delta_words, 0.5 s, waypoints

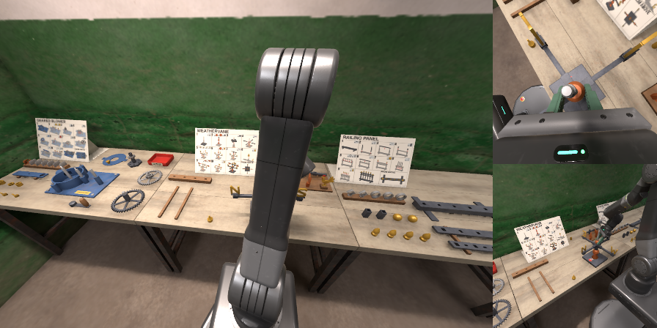R 100 553 513, -41 87 28, 56 0 83, 37. Base. Head 7 38. Camera 736, 0 61 79, 100 0 0

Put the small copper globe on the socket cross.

R down 5 tipleft 1 open 20 B500500500 E499500
